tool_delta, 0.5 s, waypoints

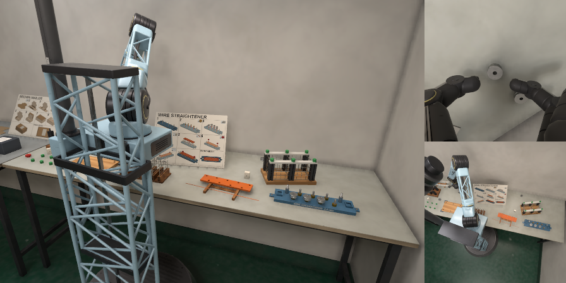R -555 603 1529, 0 100 0, -36 0 93, 48, tips 0 -37 158, 30 125 157, 0 34 160, -30 125 157. Base. Camera 653, 1 36 93, 100 -2 0

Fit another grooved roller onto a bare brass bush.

R499501524499500499501t500500500i500500500m500500500r500499500 B500500500
